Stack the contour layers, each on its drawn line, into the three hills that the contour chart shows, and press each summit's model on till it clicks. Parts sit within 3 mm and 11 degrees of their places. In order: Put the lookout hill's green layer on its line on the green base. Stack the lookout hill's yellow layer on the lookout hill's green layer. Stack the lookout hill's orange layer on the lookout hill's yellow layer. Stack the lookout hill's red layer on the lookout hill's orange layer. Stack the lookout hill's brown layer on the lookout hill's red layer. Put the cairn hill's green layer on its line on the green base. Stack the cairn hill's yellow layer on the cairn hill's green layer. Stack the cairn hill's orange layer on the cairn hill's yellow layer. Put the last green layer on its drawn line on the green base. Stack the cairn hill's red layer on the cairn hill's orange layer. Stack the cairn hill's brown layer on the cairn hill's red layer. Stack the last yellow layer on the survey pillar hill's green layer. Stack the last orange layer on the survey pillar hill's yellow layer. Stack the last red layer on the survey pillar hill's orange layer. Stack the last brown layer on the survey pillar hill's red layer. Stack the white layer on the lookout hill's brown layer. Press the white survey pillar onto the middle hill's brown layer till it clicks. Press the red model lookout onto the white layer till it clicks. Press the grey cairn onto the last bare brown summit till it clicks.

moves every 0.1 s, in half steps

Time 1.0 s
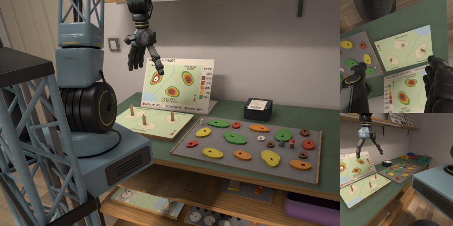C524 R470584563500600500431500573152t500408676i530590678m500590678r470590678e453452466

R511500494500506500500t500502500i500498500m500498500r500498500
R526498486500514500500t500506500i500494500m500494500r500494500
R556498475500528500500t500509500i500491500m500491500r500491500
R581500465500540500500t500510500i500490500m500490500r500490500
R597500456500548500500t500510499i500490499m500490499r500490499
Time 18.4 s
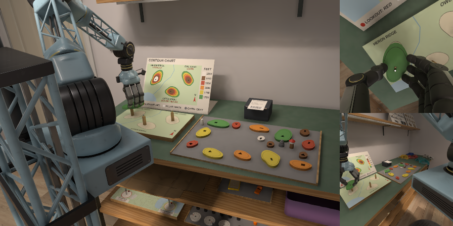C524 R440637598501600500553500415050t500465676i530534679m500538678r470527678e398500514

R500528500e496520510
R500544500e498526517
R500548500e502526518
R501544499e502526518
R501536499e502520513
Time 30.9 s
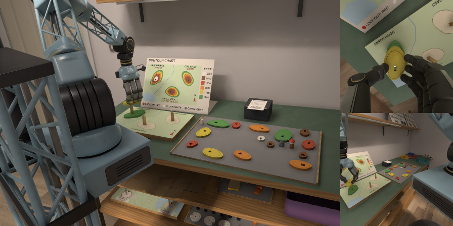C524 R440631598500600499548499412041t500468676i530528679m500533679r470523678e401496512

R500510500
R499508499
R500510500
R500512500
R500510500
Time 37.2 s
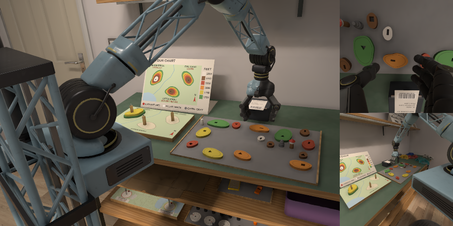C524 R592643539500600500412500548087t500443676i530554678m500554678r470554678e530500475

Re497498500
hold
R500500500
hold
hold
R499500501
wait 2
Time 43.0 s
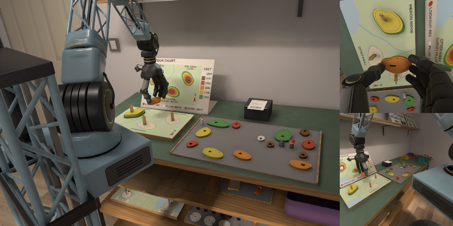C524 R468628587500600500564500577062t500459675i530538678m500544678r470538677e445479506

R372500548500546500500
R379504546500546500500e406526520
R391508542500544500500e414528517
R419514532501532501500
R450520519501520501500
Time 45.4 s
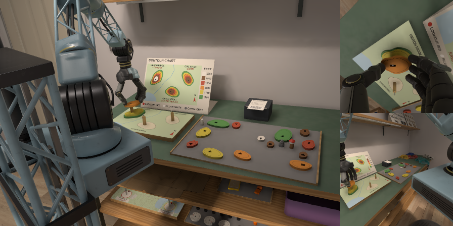C524 R440635598504600496588499548062t500459675i530538678m500544678r470538677e420491514

R500512500
R500508500
R501504499
hold
hold
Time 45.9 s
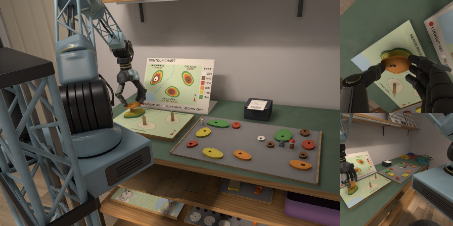C524 R440637598504600496588499548062t500459675i530538678m500544678r470538677e420492515

hold
R500512500
R500526500
R500538500
R500536500
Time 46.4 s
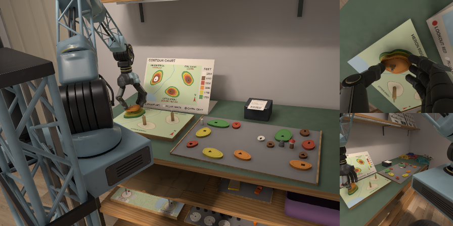C524 R440642598504600496588499547062t500459675i530538678m500544678r470538677e420495517

R501528499
R500518500
hold
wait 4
R500500500t500502499i500502500m500496499r500502500
R500498500t500497501i500506501m500499500r500506501
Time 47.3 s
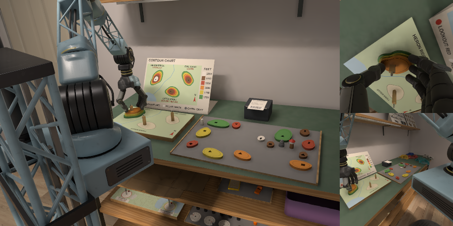C524 R440645598504600496588499547062t500458675i530539678m500544678r470539677e420497519

R500494500t500493501i500508501m500502500r500508501
R501482499t500492500i500507500m500503500r500507500
R500466497t500494500r500504500
R499446499t500497500
R500434500
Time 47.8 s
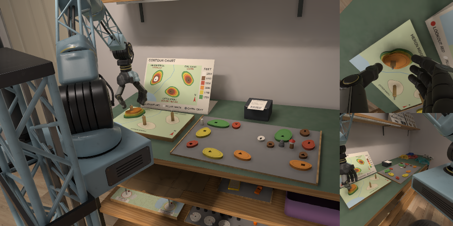C524 R440637598504600496588499548072t500451676i530547678m500547678r470546678e420493516

R500450500
R503474500
R500494500
R501498501
hold
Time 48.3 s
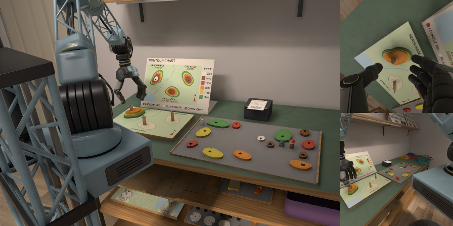C524 R440632598504600496588499548072t500451676i530547678m500547678r470546678e420490513

hold
hold
R515490492500502500500t500504500i500497500m500497500r500496500
R535480480500504500500t500507500i500493500m500493500r500493500
R569482463500508500500t500510500i500490500m500490500r500490500
R597492448500512500500t500511500i500489500m500489500r500490500
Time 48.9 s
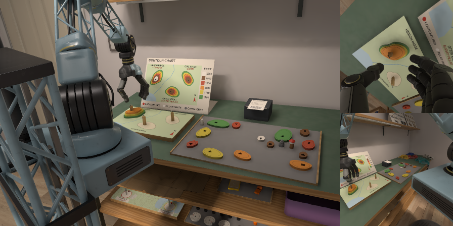C524 R447629595504600496589499545062t500456676i530541678m500541678r470540678e423486511

R619500438500516500500t500503500i500499500m500499500r500498500e552474485
R629500431501516501500t500501500i500499500m500499500r500499500e557474485
R633498429501516501500t500502500i500498500m500498500r500497500
R634498430500516500500i500499500m500499500r500499500
R633500429499516501500t500505499i500498500m500498500r500498500
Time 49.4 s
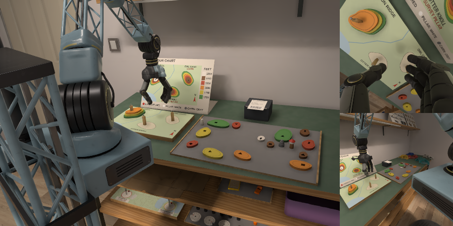C524 R478629578502600496595499532051t500462676i530536678m500536678r470535678e438480507

R633500429500516500500t500503500i500498500m500498500r500498500
R634500430500516500500i500499500
R633500429500516500500t500504499i500497499m500497499r500497499
R634500430500516500500t500501500i500500501m500499500r500499500
R634500428503516500500i500498500m500499500
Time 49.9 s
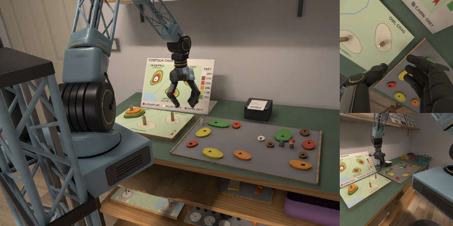C524 R512630561501600496598500519044t500466675i530534678m500534678r470532678e458477503

R633498429503516500500t500499500r500501500e570504486
R633498429503516500500i500499500
R633500432500516500500t500499500
R634500430500516500500
R634500430501516499500
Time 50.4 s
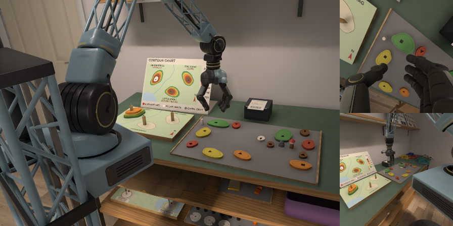C524 R546629543500600498600500505045t500465676i530534678m500533678r470533678e477480499

R631500428501516499500
R633500429503516500500
R633500429503516500500
R633502429501516499500
R633500429501516499500e577538484
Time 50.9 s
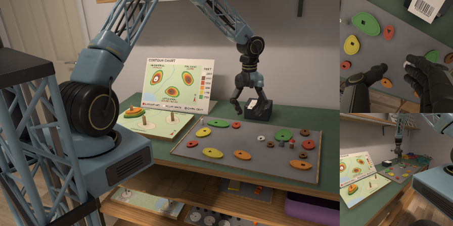C524 R580630525500600499600500491045t500465676i530534678m500533678r470533678e498486494

R633500429501516499500
R634502430501516499500
R634514430501516499500
R631530431501516499500
R623550434501516499500
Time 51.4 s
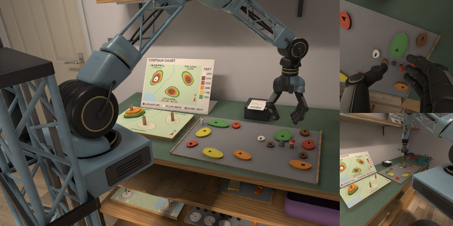C524 R613632508499600500597501477045t500465676i530534678m500533678r470533678e520499488

R611558441501514499500
R583552457501510499500
R553536472501508499500
R522518488
hold
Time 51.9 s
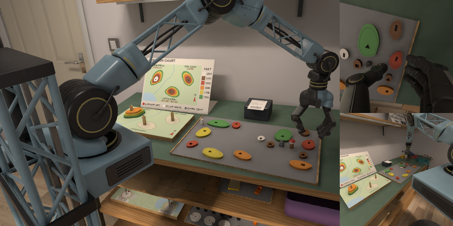C524 R632643498499600501595501469045t500465676i530534678m500533678r470533678e535514482

hold
hold
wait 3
R499500501
hold
hold
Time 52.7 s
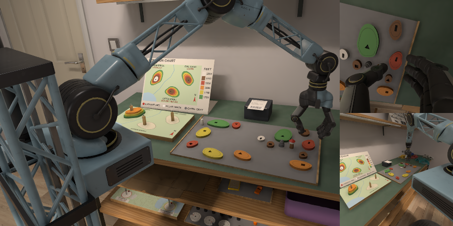C524 R632643498500600501595500469045t500465676i530534678m500533678r470533678e534514483

hold
R500512500499496499500t500503500i500496500m500497500r500497500
R500526500499494499500t500501500i500499500m500499500r500500501
R499540501500492500500t500504500i500498500m500498500r500498500
R499542501500494500500t500502500i500498500m500498500r500498500
R499536501t500501500i500499500m500499500r500499500
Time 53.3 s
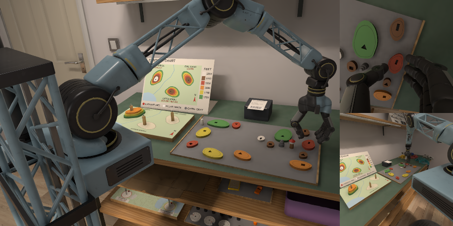C524 R632650498500600500596500473040t500468676i530531678m500531678r470532678e536518483

R500528500t500503499i500497499m500498499r500497499e503516506
R501518499t500501500i500498500m500498500r500498500e503514506
R500510497t500502500m500499500e500506503
Rt500504499i500498500m500498500r500498500
R499500501t500499500i500500501m500501500r500500501
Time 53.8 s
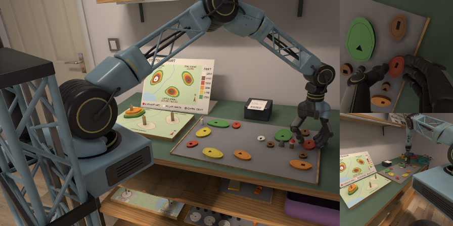C524 R632654498500600500596500473036t500470675i530528678m500529678r470529678e537521484

Rt500499501i500501500m500499500r500499500
Ri500501500
hold
Rt500502500i500495500m500498500r500496500
Rt500505500m500496501r500495500
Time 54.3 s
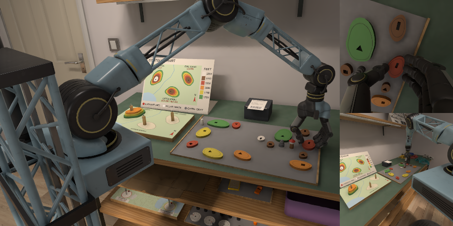C524 R632654498500600500596500473035t500469676i530527678m500528678r470527678e537521484

Rt500505500i500495500r500495500
Rt500505500i500495500m500496500r500495500
R500502500t500505500i500495500m500494500r500495500
Rt500505500i500495500m500494499r500495500
Rt500505500i500499500m500494500r500495500
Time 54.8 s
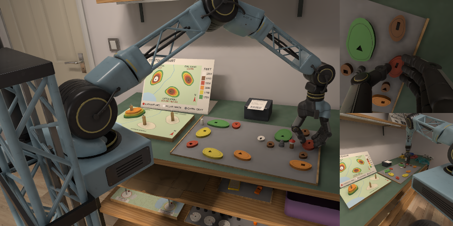C524 R632654498500600500596500473024t500476676i530521678m500523678r470520678e537520484

Rt500505500m500494500r500495500
Rt500501500m500494500r500495500
R499504499m500493499r500500499
R497504500m500492499r500500499
R497502500t500504498i500499499m500497498r500498499
Rt500507497i500497499m500495498r500496499
Rt500510497i500496499m500494498r500495499
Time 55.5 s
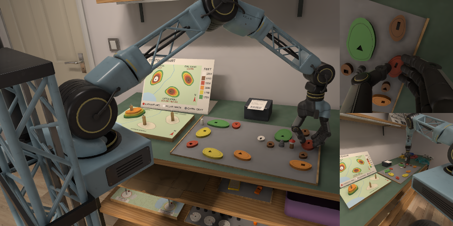C524 R632654498500600500596500473023t500475676i530520678m500522679r470517678e536520484

R500502500t500511497i500496499m500493498r500494499
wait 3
R499484501500498500500
R492464503500496500500
R471430514501486499500
R446408526500476500500
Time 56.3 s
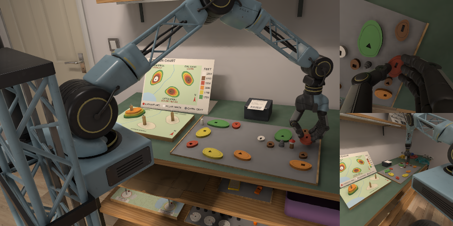C524 R628645500501600501598499480023t500475677i530520678m500522679r470517679e534514484

R417398546500466500500
R395408556499458501500
R380436563499454501500
R377464563499452501500
R377488563499452501500
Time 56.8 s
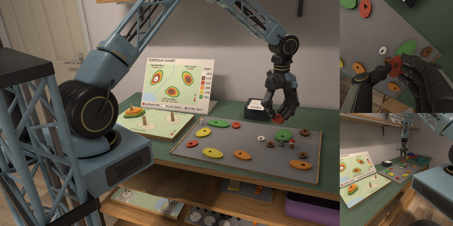C524 R601628514501600500599499517023t500475677i530520678m500522679r470517679e514491485

R378496565500452503500e434456513
R377498563500454503500
R377500563499452501500
R377500563499452501500
R377500563499454501500
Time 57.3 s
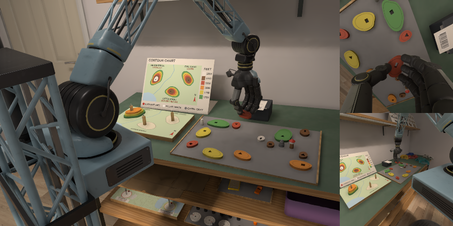C524 R570628530501600501583499556023t500475677i530520678m500522679r470517679e498480487

R380498563499454501500
R377500563499454501500
R378498562500454500500
R377500563500454500500
R377498563500452500500
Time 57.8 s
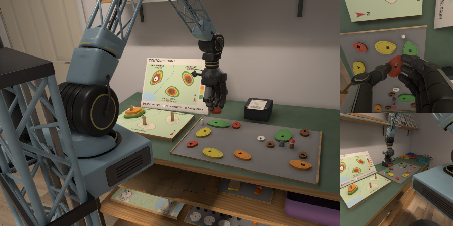C524 R539628546501600500554499584023t500475677i530520678m500522679r470517679e484474489

R378500562499452501500
R380500563500454503500e450492516
R378498565501454501500e450494519
R377500563500454500500e451496518
R378500562500454500500e455500516
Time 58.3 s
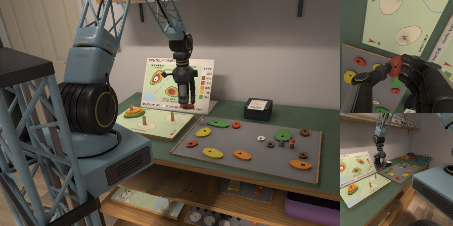C524 R508628562501600500516499599023t500475677i530520678m500522679r470517679e471472493

R379500560500454500500
R380498563501454501500
R377498563501452501500
R380500563501452501500
R378500562500454500500
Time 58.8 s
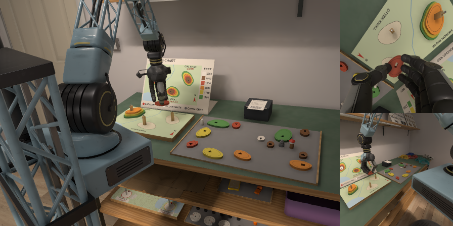C524 R477628578501600501474499597023t500475677i530520678m500522679r470517679e461474498

R378500562500454500500
R377500563500454500500
R380500563501454501500
R386504559501454501500
R399508554501458501500
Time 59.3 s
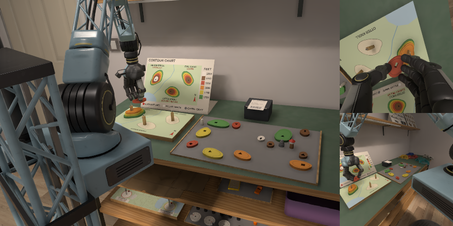C524 R447628593501600501438499579023t500475677i530520678m500522679r470517679e451480506

R424514539501468501500
R451518523501480501500e478522524
R478514509501490501500e485512513
Re495504506
hold
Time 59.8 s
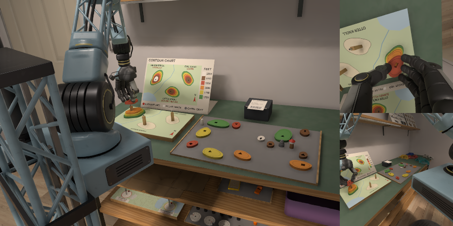C524 R438631598500600501428499570023t500475677i530520678m500522679r470517679e447485511

hold
R501500499500500500500
hold
R501502499500500497500
R501504499
R499508499
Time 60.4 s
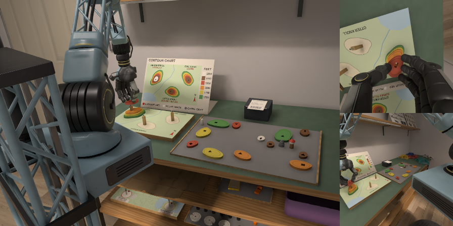C524 R438631598501600501428500570023t500475677i530520678m500522679r470517679e446485511

R500510500
R500512500
R500512500
R500512500
R500510500
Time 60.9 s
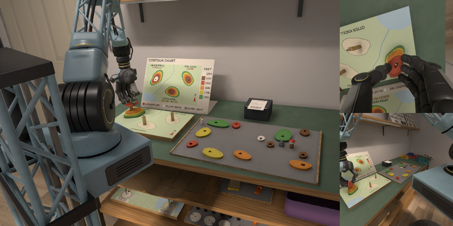C524 R438634598501600501428500570023t500475677i530520678m500522679r470517679e446486513

R500510500
R500510500
R500510500
R500510500
R500510500
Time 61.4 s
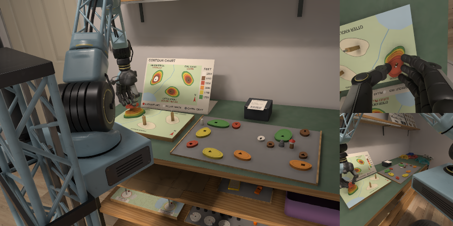C524 R438637598501600501428500570023t500475677i530520678m500522679r470517679e446487514

R500512500
R500512500
R500512500
R500510500
R500510500
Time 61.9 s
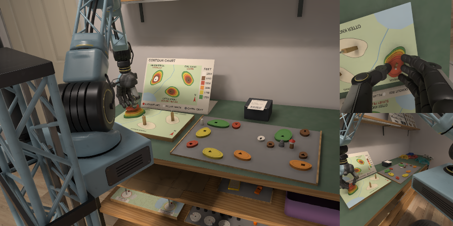C524 R438640598501600501428500570023t500475677i530520678m500522679r470517679e446489515

R500510500
R500512500
R500512500
R500508500
hold
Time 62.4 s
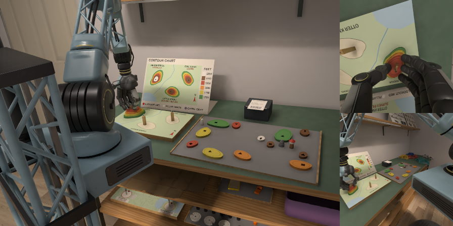C524 R438642598501600501428500570023t500475677i530520678m500522679r470517679e446490516

R500500500
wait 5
Rt500510497i500497499m500495498r500496498
R500498500t500502498i500504500m500502499r500504499
Rt500491499i500513500m500511499r500510499
R500494500t500486499i500517500m500515499r500519499
R500482500t500485500m500513500r500517500
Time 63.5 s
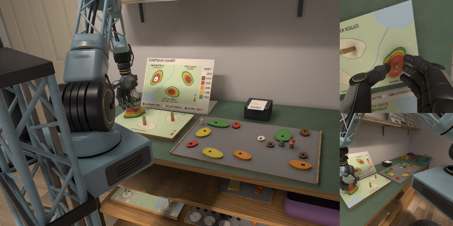C524 R438642598501600501428500570036t500470676i530530678m500530678r470525678e446490516

R503466500t500491500r500512500
R508446497500502500500
R518436492500504500500
R546450482500510500500
R577474470500516500500
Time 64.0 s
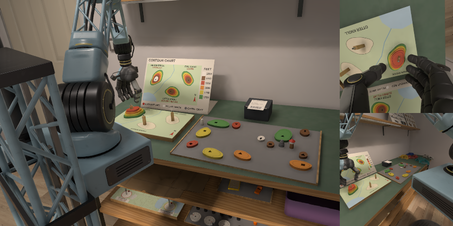C524 R442630596501600502431499572052t500461676i530537678m500537678r470537678e448483510

R611494458499522501500
R629498450499526501500
R642500446499526501500
R643500444500526500500
R643500447500526500500
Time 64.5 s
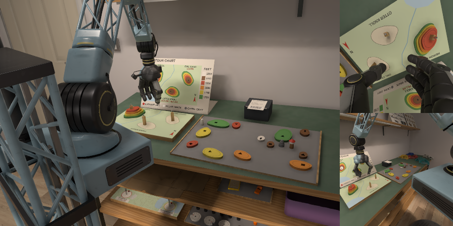C524 R474629584501600502447499585052t500461676i530537678m500537678r470537678e462478503

R642500446499528499500
R642500446497526500500e554496479
R642500446499526501500
R642500446500526500500
R643500444500528500500
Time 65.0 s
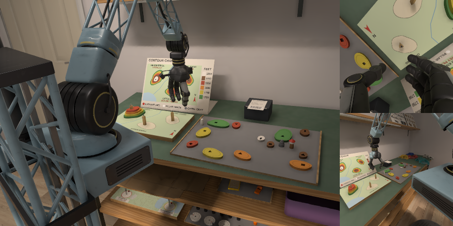C524 R510629571500600501469499595052t500461676i530537678m500537678r470537678e478477496

R642500446500526500500
R643500447500526500500
R643500447500526500500
R642500446499526499500
R642500446499526499500
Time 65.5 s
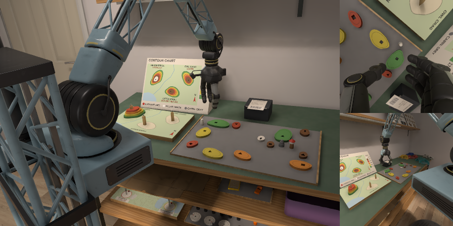C524 R546629557500600501491499600052t500461676i530537678m500537678r470537678e495480490

R642500446500526500500
R643500447501528499500e562532483
R643500444501528499500e560536485
R641500447501526499500e563540485
R642500446500526500500
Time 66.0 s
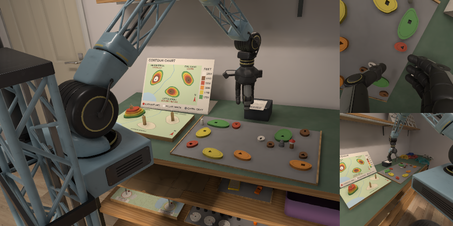C524 R582629544500600501515499599052t500461676i530537678m500537678r470537678e511489486

R642502446500526500500
R642502446500526500500
R642514446501526499500
R642528446501526499500
R634550449500526497500
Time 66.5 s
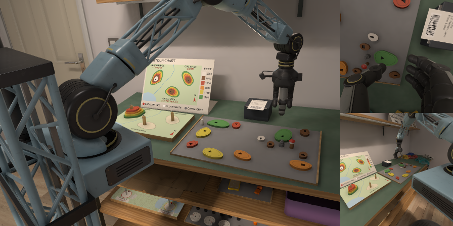C524 R618632530499600501537500593052t500461676i530537678m500537678r470537678e530506481

R620560455500524497500
R588554466500518497500
R556538481501512499500
R524516492
R507506498
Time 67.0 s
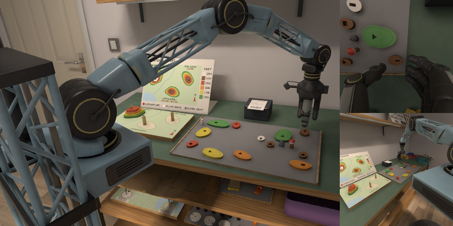C524 R638643523499600500550500587052t500461676i530537678m500537678r470537678e543525478

hold
hold
R501512501500498497500t500504500i500497500m500497500r500497500
R501526501500496497500t500502500i500499500m500499500r500499500
R501540501500494500500t500505499i500498500m500498500r500498500
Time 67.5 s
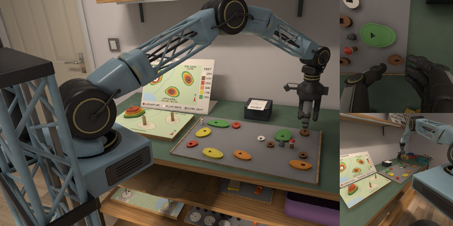C524 R638645523501600500549499587049t500463676i530536678m500535678r470536678e543526479

R501544501500494500500t500502500i500498500m500498500r500498500
R501536499i500499500m500499500r500499500
R500526500501498499500t500504500i500498500m500498500r500498500
R499516499t500499500i500501500m500500501r500501500
R500512500t500503500i500498500m500498500r500499500
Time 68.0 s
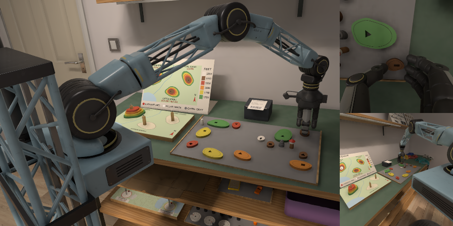C524 R638653523501600501546499589044t500466676i530534678m500534678r470534678e545531479

Rt500499500i500499500m500499500r500499500
hold
hold
Rt500501500i500499500m500498500r500499500
Rt500505500i500495500m500494500r500496500
Rt500509500i500492500m500491500r500492500
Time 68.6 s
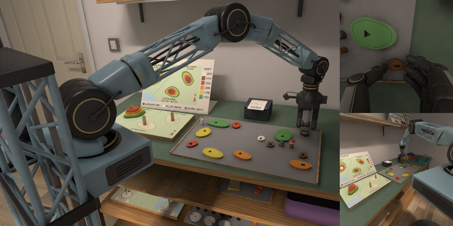C524 R638654523501600501546499589039t500467676i530531678m500530678r470531678e545532479

Rt500511500i500490500m500495500r500490500
Rt500505500i500496500m500494500r500495500
Rt500499500i500496500m500499499r500496500
Rt500502499i500501500m500498499r500501500
Rt500505499i500499500m500497499r500499500
Rt500508498i500498499m500495499r500498499
Rt500509498i500497499m500494499r500497499
R500502500
hold
